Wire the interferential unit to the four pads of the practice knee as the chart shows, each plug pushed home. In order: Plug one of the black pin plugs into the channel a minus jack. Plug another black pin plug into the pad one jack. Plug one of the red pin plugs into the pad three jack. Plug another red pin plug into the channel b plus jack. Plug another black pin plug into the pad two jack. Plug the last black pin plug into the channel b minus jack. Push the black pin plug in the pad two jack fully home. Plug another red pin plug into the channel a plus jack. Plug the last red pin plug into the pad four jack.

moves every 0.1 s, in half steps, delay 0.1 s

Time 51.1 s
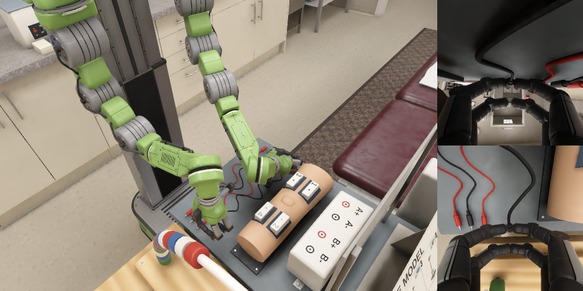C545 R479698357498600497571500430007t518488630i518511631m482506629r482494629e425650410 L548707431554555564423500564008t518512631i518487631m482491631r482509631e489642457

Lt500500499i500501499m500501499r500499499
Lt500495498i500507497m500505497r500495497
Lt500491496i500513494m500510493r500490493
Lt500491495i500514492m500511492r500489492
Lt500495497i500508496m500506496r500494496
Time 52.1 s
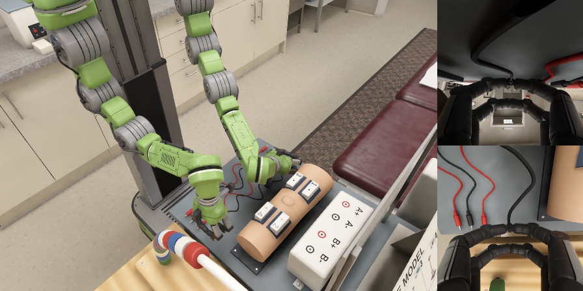C545 R479698357498600497571500430007t518488630i518511631m482506629r482494629e425650410 L548708431554555564423500564007t518512630i518489630m482494629r482506629e488642457

R513466502492524486500 L501458499480496508500
R518450502487536479500 L501436499467494510500i500508496m500505497r500495497
R523444503488540476500 L500430497457490508500t500495497i500509495m500507496r500493496
R524444502488542476500i499491495m500494497r500506497 L503434492453486507500t500493496i500510494m500508495r500492495
R528446500489542474500t500505498i499489494m500493496r500508496 L504442490452484505500t500492496i500512493m500509495r500491495
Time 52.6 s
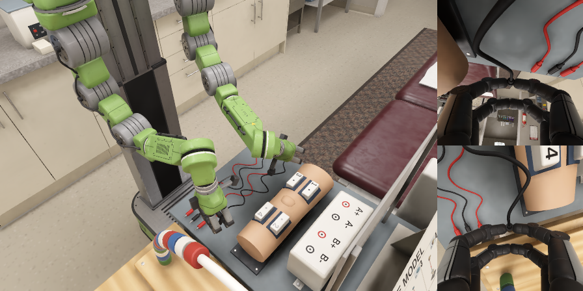C545 R484688357511599488549484415007t518488630i518511631m482506629r482494629e422650413 L548696430547573550420511558007t518512630i518489630m482494629r482506629e487641467

R535448499490544476500t500506497i499488493m500491495r500509495 L504448490452484502500t500491495i500513492m500511493r500489493
R538450499492544474500t500508496i499486492m500490494r500510494e506500506 L503452489452484502500t500495497i500509495m500506496r500494496
R544452499493542473500t500509495i499485490m500488492r500512492e510500504 L503454489455484502500t500496498i500507496m500504498r500496498
R550454499495542472500t500510494i499484489m500487491r500513491e514498500 L503456489455482502500
R559456498500542472500e523490495 L502460487453480501500
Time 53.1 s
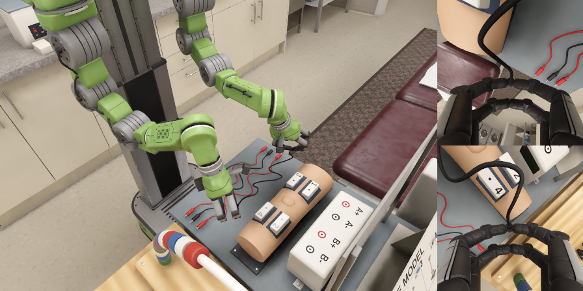C545 R495674356526593473507470405006t518488630i518511630m482506629r482494630e423649415 L549683426539590520412530537007t518511630i518489630m482494629r482506629e485638477

R571462498506540469500e530488490 L503464483455476502500
R583470497510536468500i499484490e537486486 L504466479456474504500
R592480494513534468500e544488479 L504470476456474504500e500496508
R600486494517530469500 L506474475459472504500m500505497r500495497
R605488495517526469500 L507476473460468505500m500504498r500496498
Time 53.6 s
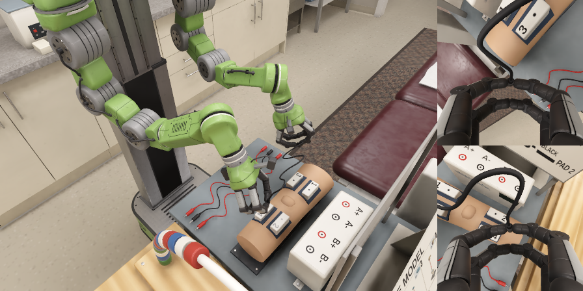C545 R519666354541586470464484408006t518489630i518510630m482506629r482494629e435645411 L551674418536593489407536499007t518511630i518489630m482494629r482506629e484637485

R606492497516522473500 L507478470462466507500t500495497i500509495m500506497r500494497
R606496497512518477500 L507480468465466507500t500494497i500510494m500507496r500493496
R606500500507512485500 L509482466465466507500t500493496i500512493m500509495r500491495
R606510505 L509484463466464508500t500492496i500513492m500510494r500490494
R596522509 L509486463467462510500t501491495i500514491m500511493r500489493
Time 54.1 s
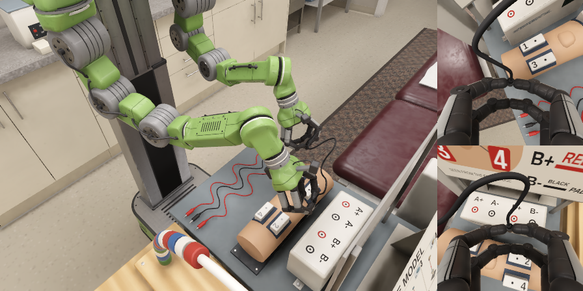C545 R545666353550582472450500413006t518489630i518510630m482506629r482494629e447638406 L553669410536589472410525463007t518511630i518489630m482494629r482506629e484637485

R578534516 L509488460467462510500i500515490m500512492r500488492
R555540519 L509492460469462511500
R535538519 L507492462472464511500
R520528514 L506492472479474507500
L502494487489488503500
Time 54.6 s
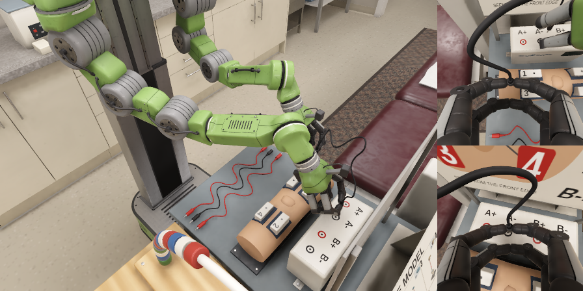C545 R562674357550582471450500413006t518489630i518510630m482506629r482494629e460631406 L556667399539584461428502431006t519511630i518489630m482494629r482506629e486637482

Rt501508496i499486492m500489493r500511493 Lt499493496i500513492m500510494r500490494
Rt501505497i499491494m500493496r500507496 Lt499496498i500509495m500506497r500494497
R497500500t500504498i499492496m500495497r500505497 Lt499497498i500507496m500504498r500496498
Ri499492496
Ri499492496 Lt500496498
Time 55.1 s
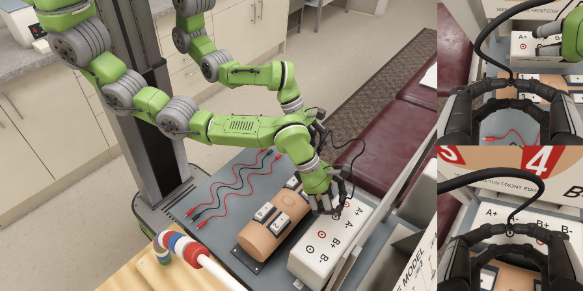C545 R563676357550582471451500413006t519488631i518511630m482506630r482494630e460631406 L556667398540583460429500429007t518512630i518489630m482494629r482506629e486637482

Ri499492496
hold
L497498500
hold
R496502501501500499500e501496499 Le503508494
R494510503506500500500
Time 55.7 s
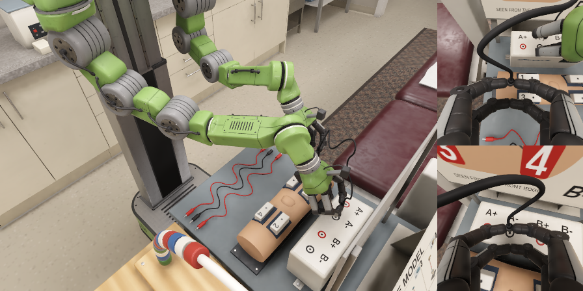C545 R563676357550582471451500413007t518488631i518511631m482506630r482494630e460631406 L556667398540583460429500429007t518512630i518489630m482494629r482506629e486637482

R491516503507500501500i499492495
R493518501
R496516501
R497510500
R499506501
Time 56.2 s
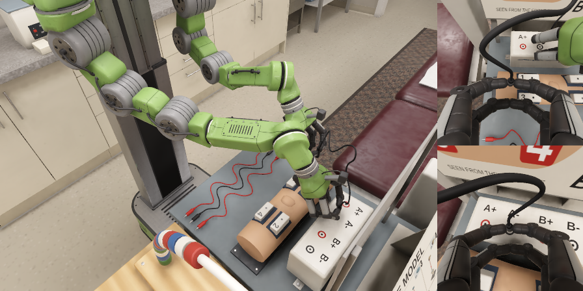C545 R562680358550583474451503413007t518488631i518511631m482506630r482494630e460632405 L556667398540583460429500429007t518512630i518489630m482494629r482506629e486638482

R497506500
R497508500
R496508501
R497506503500500503500
R497504503504500510500i499492495
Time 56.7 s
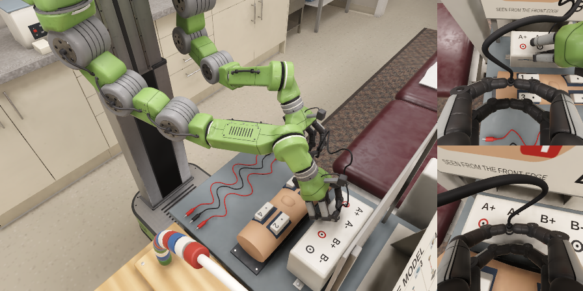C545 R562682357550583474451503413007t518488631i518511631m482506630r482494630e460632405 L556667398540583460429500429007t518512630i518489630m482494629r482506629e486638482

R497502500510500518500i499492495
R497498500515500527500i499492496
R496498501517500528500i499492496
R494496503512500524500i499492496
R494498503510500518500i499491496m500494497r500506497
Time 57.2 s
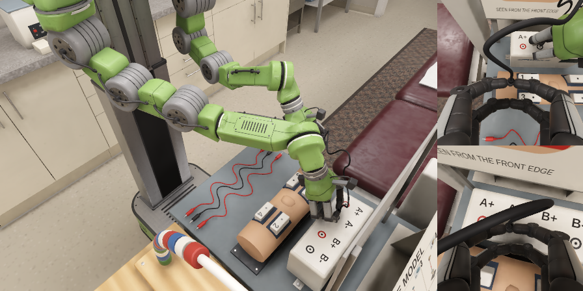C545 R562682358535592482450502413007t518488630i518511630m482506630r482494630e469618401 L556667398540583460429500429007t518512630i518489630m482494629r482506629e486638482

R494498503507500516500i499491496
R489496503506500511500i499491495
R487496504i499492496m500495497r500505497
R490498504i499492496
Ri499492496
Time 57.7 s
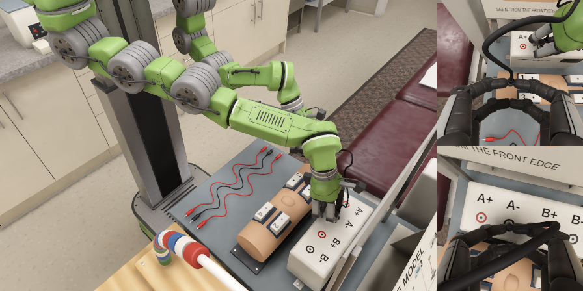C545 R561682358524596487450501413007t518488630i518511630m482506630r482494630e477603397 L556667398540583460429500429007t518512630i518489630m482494629r482506629e486638482

Ri499492496
Rt500505497i499491495m500493496r500507496
Rt500504498i499492496m500495497r500505497
Ri498492496
Ri498492496
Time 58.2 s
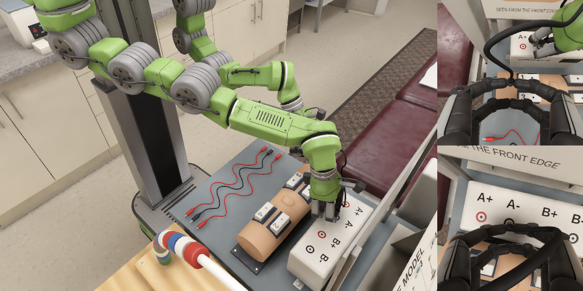C545 R560682358524596488450501413007t518488630i518511630m482506630r482494630e477603397 L556667398540583460429500429007t518512630i518489630m482494629r482506629e486638482

R496498501t501507497i498489494m500491495r500508495
R497500500499500496500t501507496i498488493m500490494r500509494
R497504500t500509495i499485491m500488492r500512492
R494508503t500508495i499486492m500489493r500511493
R494508503t500510494i499484490m500487491r500513491e496514504
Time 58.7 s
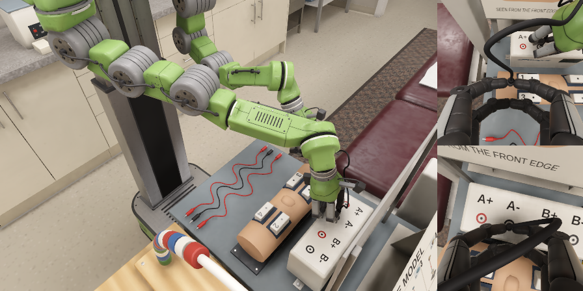C545 R561682358526596487450502413006t519488630i518511630m482506630r482494630e476604398 L556667398540583460429500429007t518512630i518489630m482494629r482506629e486638482

R493512504t500511493i499482488m500485489r500515489
R493514504500500500500t500513492i499480486m500483487r500517487
R494514503t499514491i499478484m500481485r500519485e496514504
R491516503t500516490i499476483m500479484r500521484e496514501
R490520504i499476483e500508500
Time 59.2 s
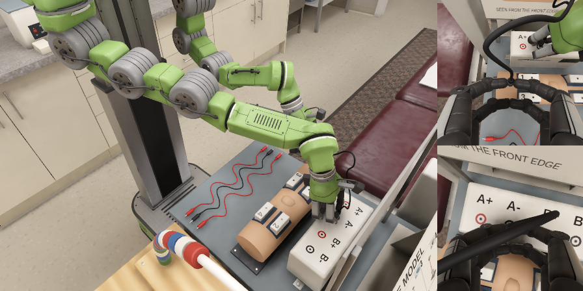C545 R561683358527595486450501413007t519488630i518511630m482506629r482494629e475607398 L556667398540583460429500429007t518512630i518489630m482494629r482506629e486638482

R490522504i499476483
Ri499476484
hold
hold
hold
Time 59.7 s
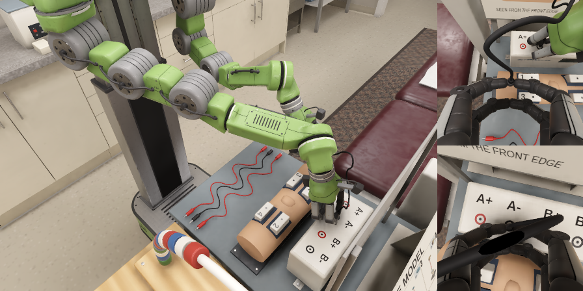C545 R561684358527595486450502413007t519489630i518511629m482506629r482494629e475608398 L556667398540583460429500429007t518512630i518489630m482494629r482506629e486639481

R490514504
R487512504
R487514504
R487518504
R487520504
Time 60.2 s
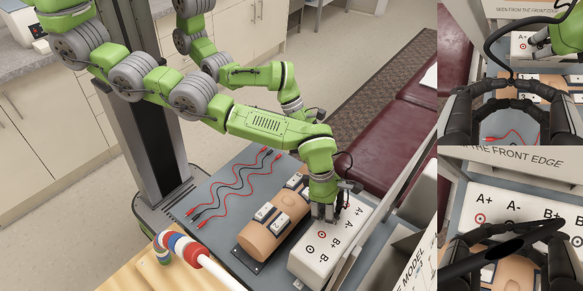C545 R561684358527595486450502413007t519489630i518511630m482506629r482494629e475609398 L556667398540583460429500429007t518512630i518489630m482494629r482506629e486639481

R487522504
hold
hold
hold
hold
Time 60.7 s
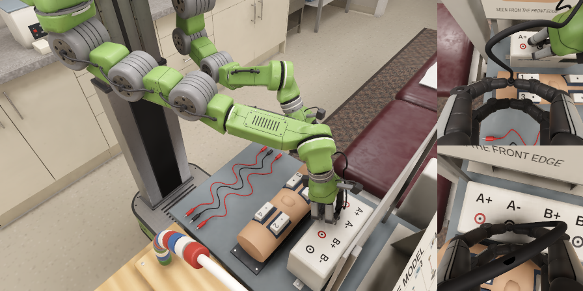C545 R561685358527595486450502413006t520489630i518511630m482506629r482494629e475610398 L556667398540583460429500429007t518512630i518489630m482494629r482506629e486639481

hold
hold
R487510504e497510500
Re494510503
hold
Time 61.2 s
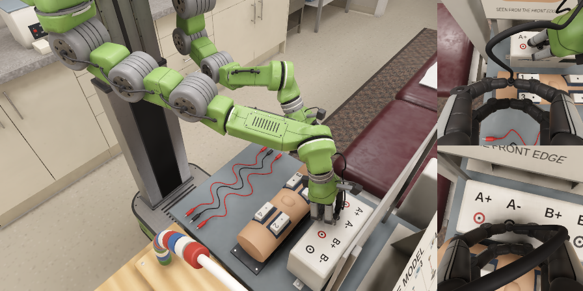C545 R561685358527595486450502413006t520489630i518511630m482506629r482494629e474610398 L556667398540583460429500429007t518512630i518489630m482494629r482506629e486639481

R489514506
R489516506
R487518504
hold
hold
R489510503
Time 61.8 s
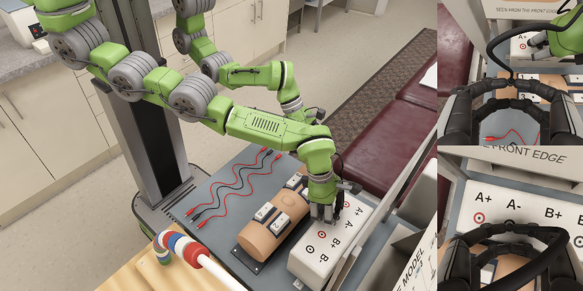C545 R561685358528595486450502413006t520489630i518511630m482506629r482494629e474611398 L556667398540583460429500429007t518512630i518489630m482494629r482506629e486638482

R491502503
R491498503
R491494503
R491492503
hold
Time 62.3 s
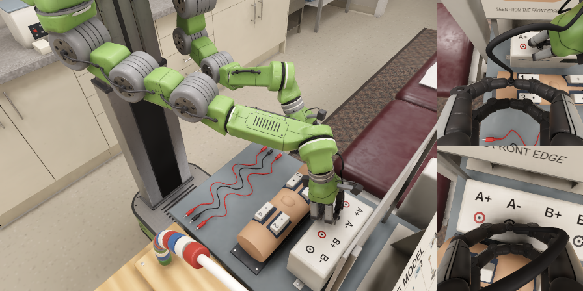C545 R561685358526596487450501413006t520489630i518511631m482506629r482494629e474610398 L557667398540583460429500429007t518512630i518489630m482494629r482506629e486638482

Rt499515489i501476482
Ri501476482
R493496501t499512492i501481487m500484489r500516489
R493500501t500504498i500493497m500494497r500506497
R493504501t500499500i500501500m500500501r500500501
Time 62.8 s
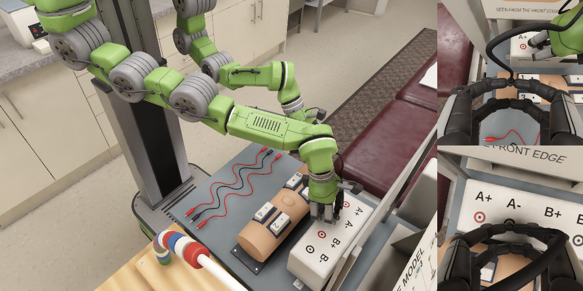C545 R560684359526596487450502413006t519489631i518511631m482506629r482494629e474610399 L556667398540583460429500429007t518512630i518489630m482494629r482506629e486638482

Rt500498500m500501500r500499500
Rt500498500i500502500m500502500r500498500
Rt500498500i500503500m500502499r500497499
R496494499t500494500i500506500m500507500r500493500e496508501
R482472496t500493501m500510501r500491501e480540503
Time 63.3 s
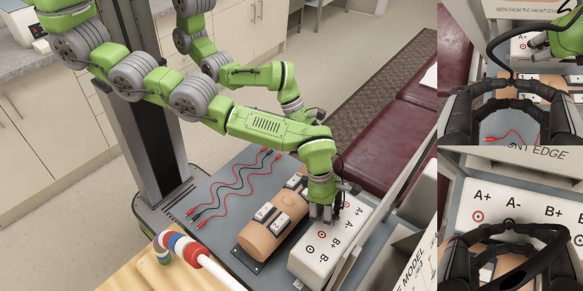C545 R560685358526596487450501413011t519486631i518513631m482508630r482492630e474610398 L556667398540583460429500429007t518512630i518489630m482494629r482506629e486638482

R462448493t500495500r500492501e466558502
R441434480t499500500
R427432462
R419442445t500501500i500502500m500502500r500498500
R419450437r500498500
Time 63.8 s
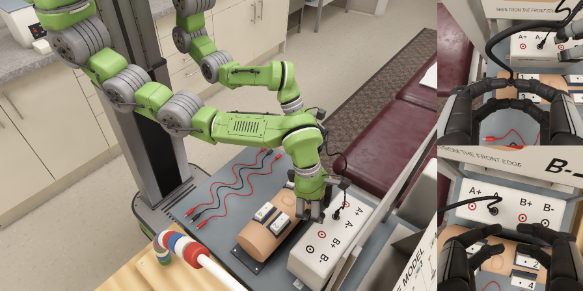C545 R548671352527595486450501413020t518482631i518518631m482517631r482483631e465622398 L556667398540583460429500429007t518512630i518489630m482494629r482506629e486638482

R414464435497496503500
R407472440494492503500 L499500499
R399484457486480503500 L494504491
R394494475476470504500 L489510480
R398508493470464504500 L485516467
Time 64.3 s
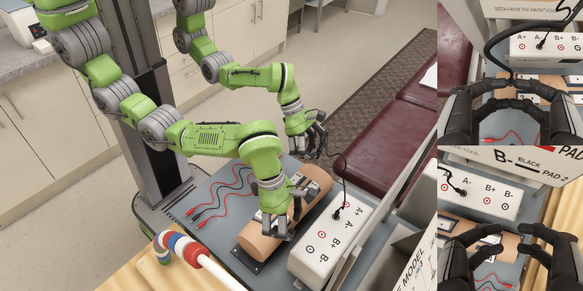C545 R524664338528594482459494409022t519481631i518519631m482519631r482481631e451629394 L556668397540583460429500429007t518512630i518489630m482494629r482506629e486638481

R407514505469460505500 L482520462
R415518513469460505500 L483522460
R422520520469460505500 L485520462i499507496
R426524525469460505500 L488518467i499508496m500505497r500495497
R432522528469460505500 L488514473t500494497i499509494m500507496r500494496
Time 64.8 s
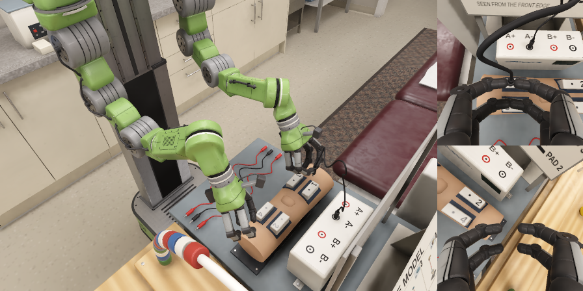C545 R502668340534588467493467406022t519481631i518519631m482519631r482481631e431647405 L552673386540583460429500429007t518512630i518489630m482494629r482506629e487638476

R440520525473466504500 L490510479t500496498i499507496m500504497r500496497
R453516521480474503500 L492508483i499507496
R476510512487484501500 L494504491i499507496
R491504506 Li499507496m500504498r500496498
hold
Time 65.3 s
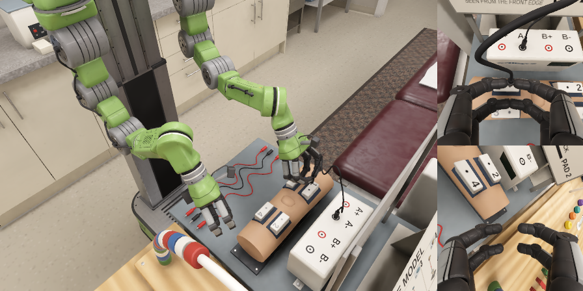C545 R491672345541582460516450415022t519481631i518519631m482519631r482481631e416657417 L550676382540583460429500429007t518512630i518489630m482494629r482506629e488638473

hold
hold
hold
R499498501
L500498503
hold
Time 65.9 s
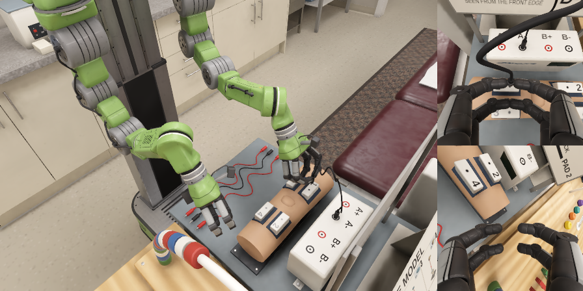C545 R491672345541582460516450415022t519481631i518519631m482519631r482481631e416657418 L550676382540583460429500429007t518512630i518489630m482494629r482506629e487638473

hold
hold
L496510504
L494520506499500501500
L497524506
L500518503
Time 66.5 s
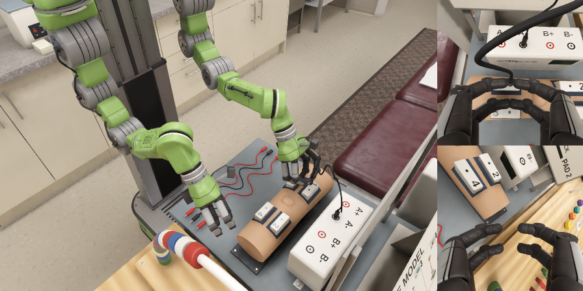C545 R491672345541582460516450415022t519481631i518519631m482519631r482481631e416657418 L550678382539583460429499429007t518512630i518489630m482494629r482506629e487639473

L499512501
L499508501
L499510501
L499508501
L497508503
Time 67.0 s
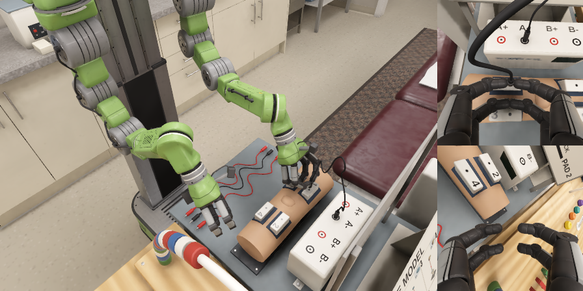C545 R491672345541582460516450415022t519481631i518519631m482519631r482481631e416657418 L550682382539583460429499429007t518512630i518489630m482494629r482506629e487640474

L497508503501500501500
L499504504507500507500
L500502503514500514500
L499498501522500523500i499507496
L497496503528500526500i499507496
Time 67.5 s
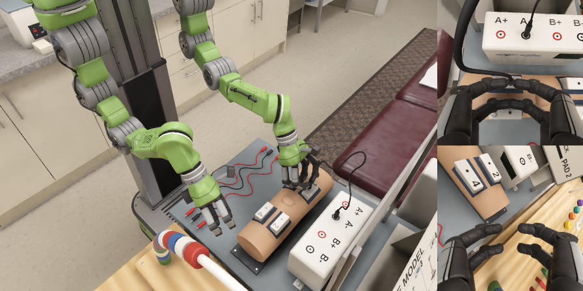C545 R490672345541582460516450415022t519481631i518519631m482519631r482481631e416657418 L549683383531589467430499429007t518512630i518489630m482494629r482506629e490636469

L499496504529500527500i499508496m500505497r500495497
L499494504525500526500i499507497m500504498r500496498
L497496503515500516500i499507497
Li499507497
Li499508496m500505497r500495497
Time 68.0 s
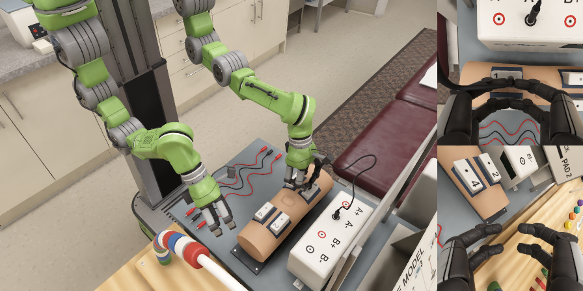C545 R491672344541582460516450415022t519481631i518519631m482519631r482481631e416657418 L549682384516597484430500429007t518512630i518489630m482494629r482506629e497627459

Lt500495497i499509495m500507496r500493496
Lt500494497i499511494m500508495r500492495
Li499509495m500507496r500494496
Lt500496498i499508496m500505497r500495497
Lt500494497i499511494m500508496r500492496
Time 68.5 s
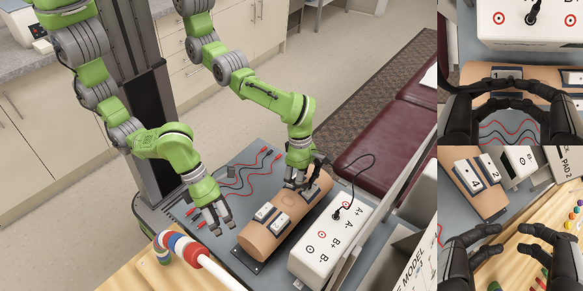C545 R491672345541582460516450415022t519481631i518519631m482519631r482481631e416657418 L548682384516597484430500429007t518511630i518489630m482494629r482506629e498627459

L500500503499500499500t500490495i499516491m500513492r500487492
L501502501497500497500t501487492i499520486m500517488r500483488
L499504501497500497500t501488493i499518488m500515489r500485489
L499506501t500487492i499520486m500517488r500483488
L499510501t499485491i499522485m500519486r500481486
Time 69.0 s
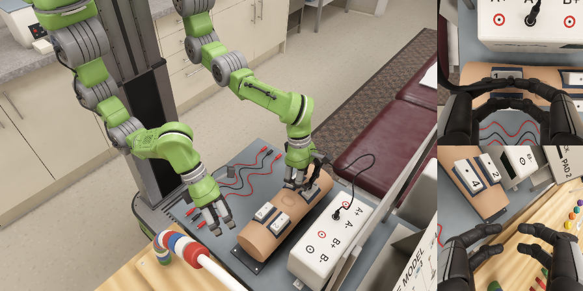C545 R491672345541582460516450415022t519481631i518519631m482519631r482481631e416657418 L549683384517597482430500429007t519511630i518489630m482494629r482506629e497628460

L499514501t499485490i499523483m500520484r500480484
L499516504t500485490i499523483
L499514504i499524483
L499518504i499524483
L499520504i499524483
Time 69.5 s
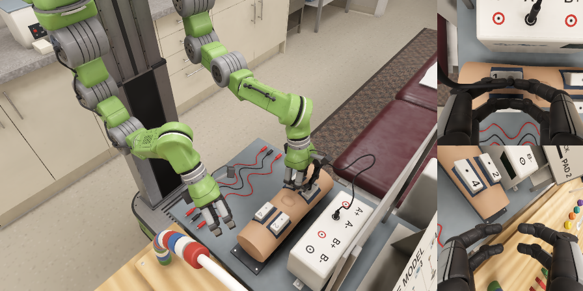C545 R490672345541582460516450415022t519481631i518519631m482519631r482481631e416657418 L549684384518597482430499429007t518511630i518489630m482494629r482506629e497628460

L499520504i499524484r500480485
Li499523484
hold
hold
Li499524484
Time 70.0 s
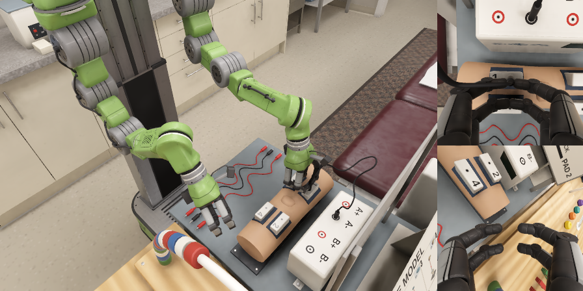C545 R490672345541582460516450415022t519481631i518519631m482519631r482481631e416657418 L549685383518597481430499429007t518511630i518489630m482494629r482506629e497629461

L497510506
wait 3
L497508506
L499506504
L499508504
L499510504
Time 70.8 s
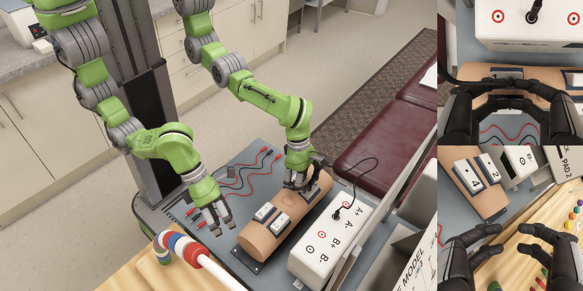C545 R491672344541582460516450415022t519481631i518519631m482519631r482481631e416657418 L549685383518597482430500429006t518511630i518489630m482494629r482506629e497629460

L499514504
L499516504
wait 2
L499512504
L499510504
L499512504
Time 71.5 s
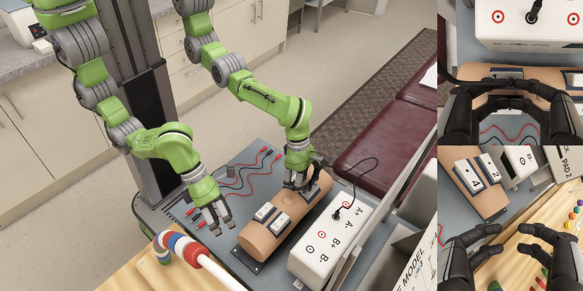C545 R490672345541582460516450415022t519481631i518519631m482519631r482481631e416657418 L549685383518597481430500429007t518511630i518489630m482494629r482506629e497629460

L497516506
L497518506
L497520506
hold
Li499523484
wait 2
L500510506
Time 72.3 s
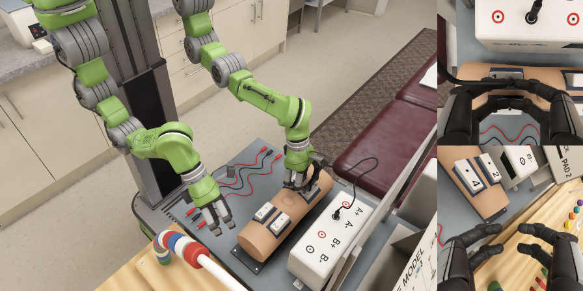C545 R490672345541582460516450415022t519481631i518519631m482519631r482481631e416657418 L549685383519596481430499429007t518511630i518489629m482494629r482506629e496629461

L501502504i499523485m500520485
L500498503
L500494503
hold
Lt500488492i499518488m500515489r500485489
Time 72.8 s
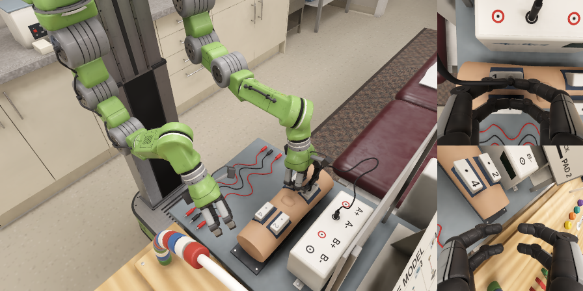C545 R491672344541582460516450415022t519481631i518519631m482519631r482481631e416657418 L549685384517597482430500429006t518511630i518489630m482494629r482506629e497628460

Li499518488m500516489r500484489
Lt500486490i499520485m500518487r500482487
Lt500489493i499517489m500515490r500485490
L500500503t500496498i500506497m500505497r500495497
L500502503t500501500i500499500m500499500r500501500
Lt500502500
L500504503t500502500i500498500m500498500r500502500
